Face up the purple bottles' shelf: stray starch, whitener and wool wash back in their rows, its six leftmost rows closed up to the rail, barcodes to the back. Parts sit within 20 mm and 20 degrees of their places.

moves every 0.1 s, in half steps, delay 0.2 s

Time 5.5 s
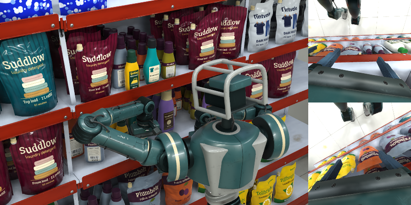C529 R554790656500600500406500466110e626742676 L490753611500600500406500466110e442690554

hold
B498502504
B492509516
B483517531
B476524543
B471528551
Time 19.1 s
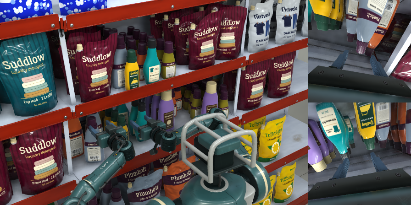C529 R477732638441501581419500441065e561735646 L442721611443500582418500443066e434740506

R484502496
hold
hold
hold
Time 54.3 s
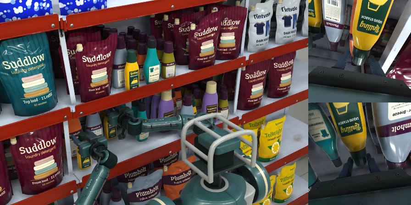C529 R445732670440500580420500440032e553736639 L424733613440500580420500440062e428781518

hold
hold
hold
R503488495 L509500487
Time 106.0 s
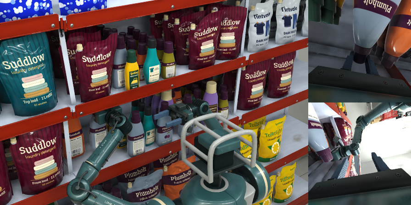C529 R506719615421499439561500421070e589782662 L442714638443500582418500443032e431751540

L594498447502564501500e485526421
L588498462502570501500e488528423
L584496469502572501500
L583494475502572501500
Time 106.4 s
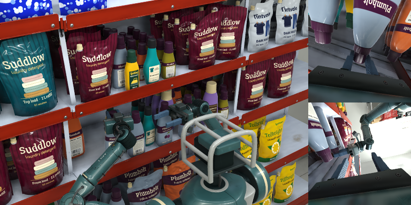C529 R506719615421499439561500421070e589782662 L462715624480501598402500480032e428756524

L581494474503572499500
L577492472503572499500
L576492471504572500500
L575492473504570500500
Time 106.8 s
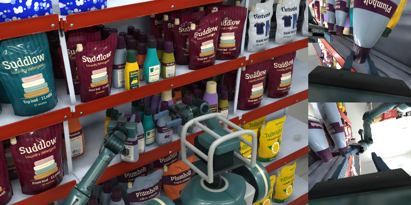C529 R506719615421499439561500421070e589782662 L479715619531502595405501531032e427762519

L571492475504566497500
L561492477504556497500
L547494480503546499500
L531496485501532498500
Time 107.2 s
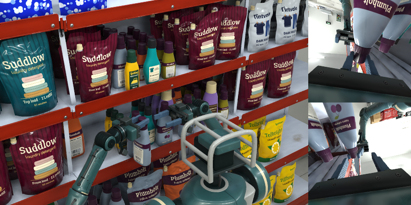C529 R506719615421499439561500421070e589782662 L494715613572501569431500572032e428770533

L518496492501518498500
L509498496500508500500
hold
hold
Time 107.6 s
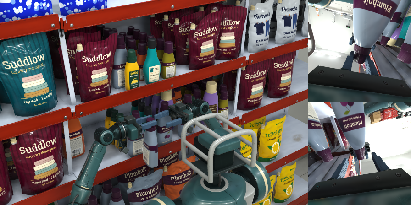C529 R506719615421499439561500421070e589782662 L500714610585500553447500585032e430772540

L499498502501500498500
hold
hold
hold
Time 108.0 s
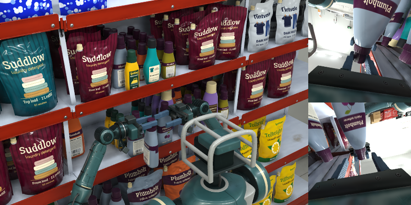C529 R506719615421499439561500421070e589782662 L500714610585500552448500585032e430772540

R490504492
R479510484
R466512474503500499500
R460510469
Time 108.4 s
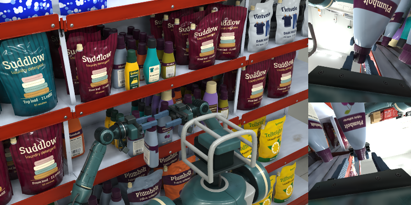C529 R504719614421499439561500421070e588782661 L500714610585500552448500585032e430772540

R460506469
R468504475
R479502484
R488500489
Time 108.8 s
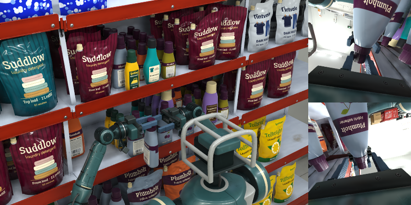C529 R496721608421500439561500421070e582780660 L500714610585500553447500585032e430772540

hold
R498500499
hold
R500500500500498500460
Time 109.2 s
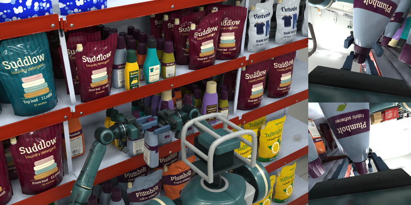C529 R494721606421500439561500421070e580780660 L500714610585500552448500585032e430772540

R500500500500498500460
R500500500500500500460
R500500500500500500460
R501500498500500500460
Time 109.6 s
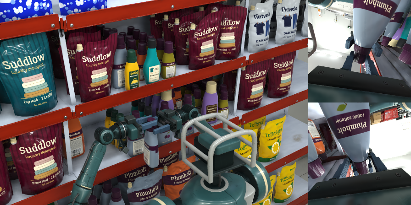C529 R494721606421500438562500421055e580780660 L500714610585500553447500585032e430772540

R499500502500502500460
R499500502500502500490
R499500502500500500490
R499500502500500500490
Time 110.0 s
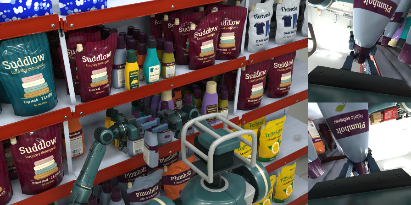C529 R494721606421500439561500421041e580780660 L500714610585500552448500585032e430772540

hold
hold
hold
hold
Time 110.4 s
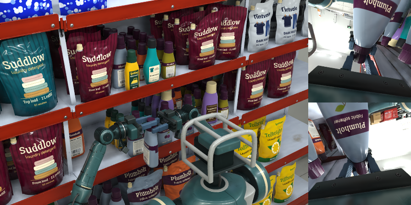C529 R494721606421500438562500421041e580780660 L500714610585500553447500585032e430772540

hold
Le508516523
L504498497e514526540
Le517532544
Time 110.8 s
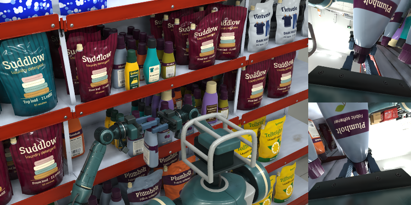C529 R494721606421500438562500421041e580780660 L500714610585500553447500585032e430774542

L503500499e517526539
Le512514525
hold
hold
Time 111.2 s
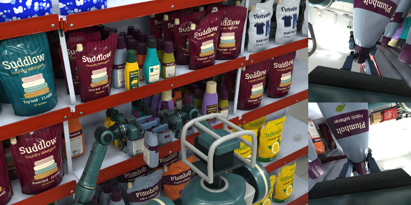C529 R494721606421500438562500421041e580780660 L500714610585500553447500585032e433779549

hold
L504500497500502500534
hold
hold
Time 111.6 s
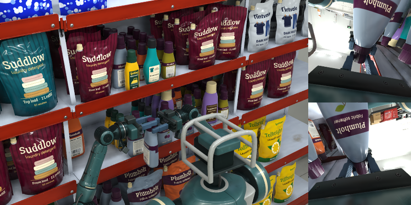C529 R494722606421500438562501421041e580780660 L500714610585500553447500585032e433779549

hold
hold
hold
hold
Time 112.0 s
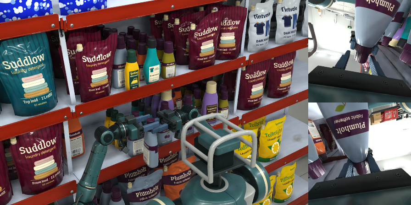C529 R494722606421501439561500421041e580780660 L500714610585500552448500585065e433779549

hold
R513494509 L486500492500498500500
R526490519497502501500 L468500480500496500500
R532488529497510501500 L441500465500488500500
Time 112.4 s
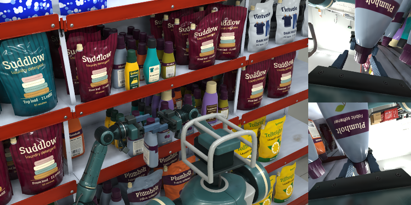C529 R494722606421501439561500421041e580780660 L500714610585500552448500585066e433779548

R526488535499520502500 L422498455500476500500
R508488534500532500500 L406494450500458500500
R487492527500544500500 L405494452499442502500e481488366
R462496515500554500500 L413494459500436500500e492476358
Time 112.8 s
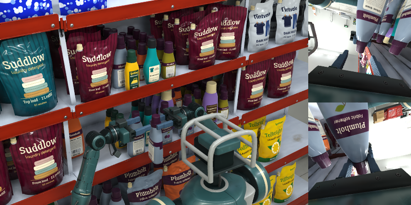C529 R499720613415500447553500415041e589778662 L486714602577500563437500577066e429780533

R446500507500560500500e494424503 L423494466500434500500
R435500503500564500500e453422494 L425492470500434500500
R431500501499566502500e406436480 L426492468500432500500
R428500499499568502500e379436463 L426494468500432500500
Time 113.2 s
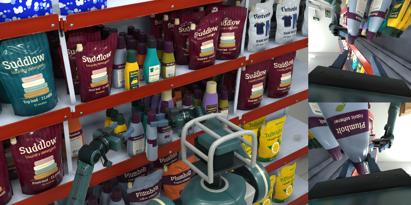C529 R491720616401501485515500401041e588764663 L468713594539500592408500539066e430774503

R428500499497568501500e374430446 L424494467500432500500
R433502497499566502500e380430431 L425494466500432500500
R437502497499562502500e391438421 L425496466500430500500
R446502498500554500500e410450423 L427494467500432500500
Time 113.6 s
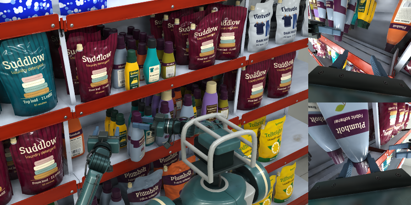C529 R475720616406500533467500406041e563750652 L452711588490500600400500490066e435766487

R458502497500542500500e431464430 L430494466501436498500
R474502497500530500500e455478450 L443496471501446498500
R486500497500518500500e472490468 L455496478498456499500
R494498499500508500500e488492484 L469498485498470499500
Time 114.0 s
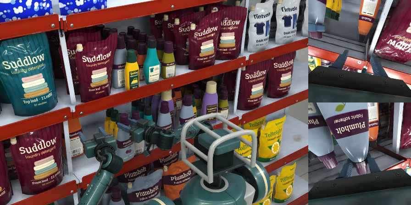C529 R465721616423499564436500423041e548742638 L436710580445499584416500445066e431764497

R497500501 L482500492500482500500
L493500496500490500500
L498500499
hold
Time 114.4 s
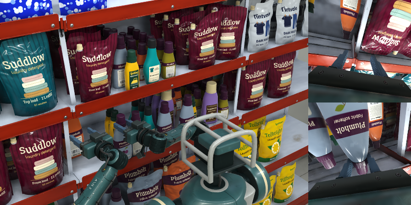C529 R463721615427500568432500427041e546741636 L431709577430500571429501430066e430762502

L500500500
R500498500
R491498509
R478500520
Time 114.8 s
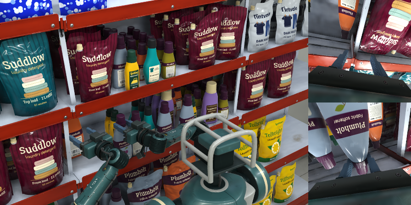C529 R463721615427500568432500427041e546741636 L430709577429500571429501429066e430762502

R458502539
R439502556
R425500570e491510495
R418498578e489508491
